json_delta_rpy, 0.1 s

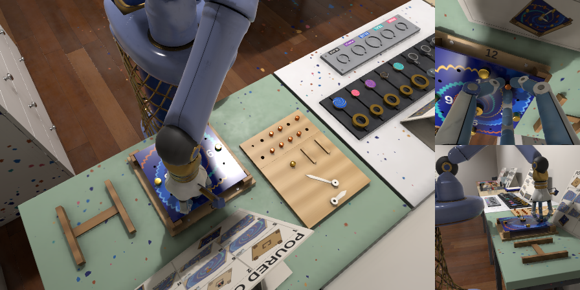R 488 -211 55, 1 0 -100, -22 -98 -1, 13, tips 0 -14 146, 13 7 145, -14 8 145. Base. Camera 721 -294 715, -41 29 -86, 55 83 1

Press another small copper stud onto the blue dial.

{"arm": {"position": {"x": 0.1, "y": 0.1, "z": 0.8}, "grip": 0.11, "thumb": {"thumb_x": 0.0, "thumb_y": -0.9, "thumb_z": 0.0}}}
